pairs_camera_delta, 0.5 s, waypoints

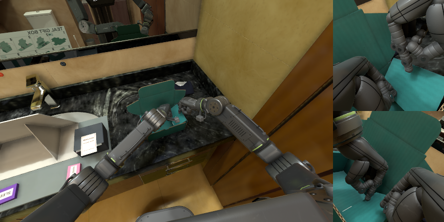R 66 4 700, -36 52 77, -64 -74 20, 0, tips 17 37 68, 15 38 104, 5 37 62, -9 34 56, -18 32 50. L 22 25 726, 33 44 83, 3 88 -48, 0, tips 18 -37 68, 15 -38 104, 5 -37 63, -8 -34 56, -19 -33 50. Base. Head -10 51. Camera 638, 0 -63 -78

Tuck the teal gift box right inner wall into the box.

R: position x=+20 y=-8 z=+22 rotation rx=+3.8 ry=-2.5 rz=+4.8 thumb thumb_x=+0 thumb_y=+0 thumb_z=+0 index index_x=-1 index_y=+1 index_z=+1 middle middle_x=+0 middle_y=-1 middle_z=+1 ring ring_x=+1 ring_y=+0 ring_z=+1 little little_x=+0 little_y=+0 little_z=+0 | L: position x=+0 y=+0 z=+0 thumb thumb_x=+0 thumb_y=-1 thumb_z=+0 index index_x=+0 index_y=-1 index_z=+1 middle middle_x=+0 middle_y=+1 middle_z=+0 ring ring_x=+0 ring_y=+0 ring_z=+0 little little_x=+0 little_y=+0 little_z=+1 | base forward=+0 left=+0 turn_left=+0.0
